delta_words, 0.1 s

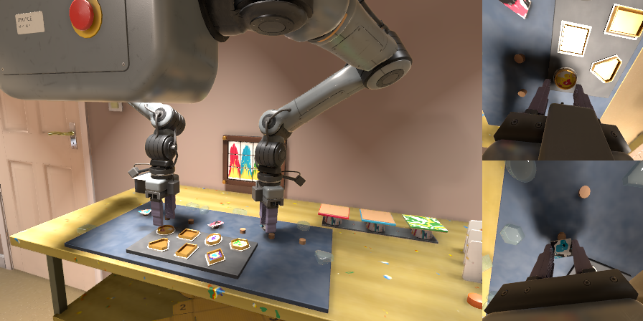R 83 333 729, 0 100 0, 28 0 -96, 36. L -218 323 743, 0 100 0, -35 0 -94, 47. Base. Camera 387, 0 20 98, 100 -2 0

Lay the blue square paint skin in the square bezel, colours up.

R left 35 up 18 near 3 cw 6 close 2 L left 22 up 9 away 29 cw 2 open 4 B500500500
